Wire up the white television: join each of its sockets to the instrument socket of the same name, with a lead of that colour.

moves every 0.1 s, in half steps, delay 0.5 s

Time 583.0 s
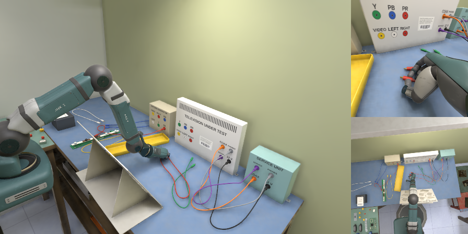C525 R490681503503579562600500495000t518534606i519556608m507543570e434560449

Rt500505498i501494497m500500499
Rt501509496i502491494m500500497
Rt501511495i502489493
Rm500500497
R499500502m500500497
R499488502m500500497
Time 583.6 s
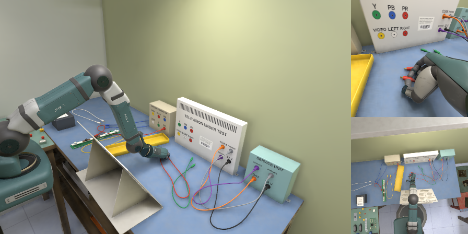C525 R490681503503579562600500495000t518534606i519555608m507543570e434560449

R499472502
R499448502500500500500m500501498
R498428503502500501500
R494412508503502502500
R490406513503502505500
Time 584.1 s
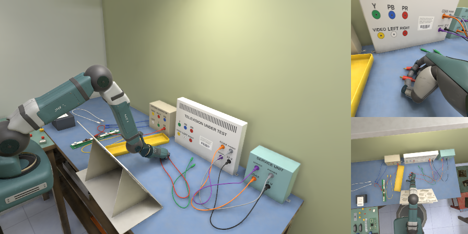C525 R490681502502579561600500495000t518535606i520555608m507543566e433559449

R482416519505504509500
R473436527507506513500
R461466540512508520500
R452492551514510524500
R448508556515512527500
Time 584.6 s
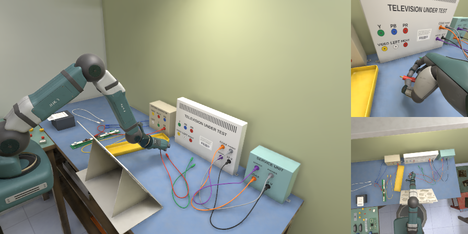C525 R489663504502578563600502495000t518535606i520555608m507544563e425544444

R446512559515514530500
R443514559515514530500
R446512559513514528500
R459508559512516527500
R471502559510520529500
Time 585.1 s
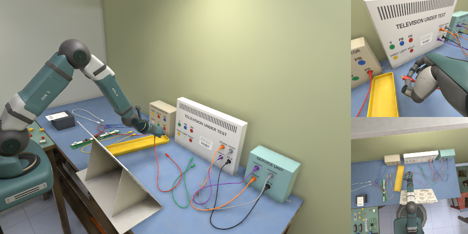C525 R479652514494571570597520488000t518535606i520555608m507544563e416538445

R487496556509522527500
R498490552507522526500
R502488552506522525500
R505490552507524523500
R505490552507524523500
